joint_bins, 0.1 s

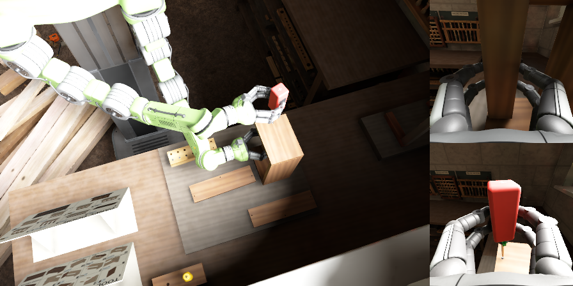R joints -50 52 27 29 80 -61 45, 442 515 1267, -10 99 -13, 99 10 3, 35, tips 19 -23 145, 18 28 147, -18 28 146, -18 -23 144. L joints 11 -13 52 39 -63 -96 -139, 462 519 968, 0 100 0, 100 0 0, 53, tips 19 34 146, 18 -35 146, -18 -35 146, -18 34 146. Torso joints 752. Base. Camera 901 188 2208, -37 10 -92, 30 95 -2

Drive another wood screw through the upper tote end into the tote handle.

128 129 127 128 128 128 127 41 128 128 128 128 128 128 128 128 128 128 128 128 128 128 128 128 128 128 128 77 128 128 128 128 128 128 128 128 128 128 128 128 128 128 128 128
